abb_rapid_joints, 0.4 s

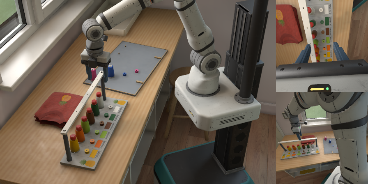R joints -3 18 96 0 67 128, 572 25 258, -1 0 -100, -82 57 0, 60. Torso joints 457. Base. Camera 820 1350 1176, -24 -76 -60, -95 32 -2
MoveAbsJ [-2.8,18.0,95.7,-0.1,66.6,127.6], vmax, fine, tool0;
g_MoveTo 60.4;
Set_torso [456.6];
Set_base [0.0,0.0,0.0];

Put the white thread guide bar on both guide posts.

Stop;
